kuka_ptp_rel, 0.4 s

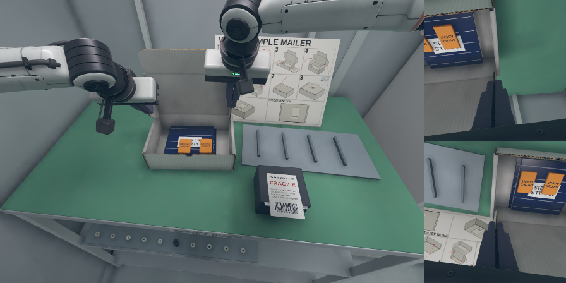R joints 112 15 -110 85 90 -71 75, 587 -54 1051, 41 -2 -91, 8 100 1, 2. L joints 102 44 -105 109 60 -67 75, 589 185 1025, 61 0 -80, -1 100 -1, 2. Torso joints 404. Base. Head 0 48. Camera 149 0 1372, 67 0 -74, 0 -100 0

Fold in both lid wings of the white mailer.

R: PTP_REL {A1 1.73, A2 0.78, A3 -6.21, A4 18.31, A5 -20.84, A6 3.00, A7 26.29}
R: GRIP(0.0)
L: PTP_REL {A1 -7.06, A2 2.85, A3 -3.79, A4 11.65, A5 -27.58, A6 -2.58, A7 19.53}
L: GRIP(0.0)
